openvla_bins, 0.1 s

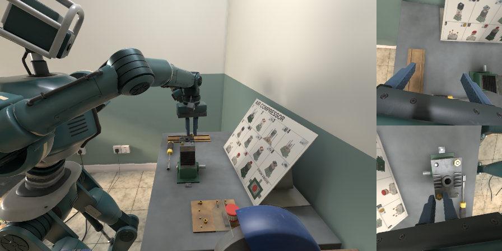R 13 28 770, 1 92 38, -98 8 -17, 17. L 14 -82 948, 51 82 27, -13 38 -92, 98. Base. Camera 497, -1 -93 -38

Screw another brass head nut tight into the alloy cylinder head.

128 128 128 128 128 128 56 128 128 128 128 128 128 228 128 128 128
